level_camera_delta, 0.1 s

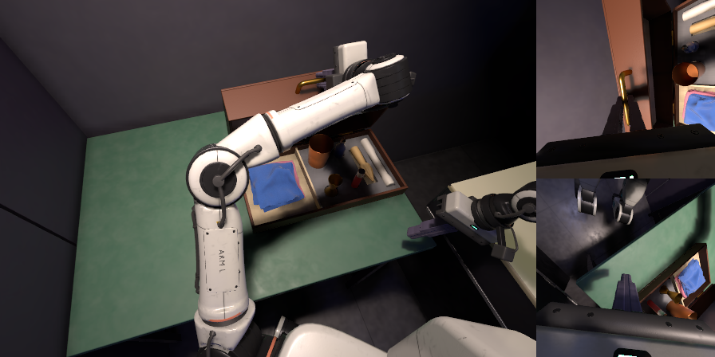R 364 656 245, -37 92 13, -83 -39 39, 0. L 130 435 553, -22 60 77, 16 80 -58, 12. Base. Camera 1584, 0 85 53, 100 1 0

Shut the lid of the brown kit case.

R500500499500500500501 L515510447500500499488 B500500500
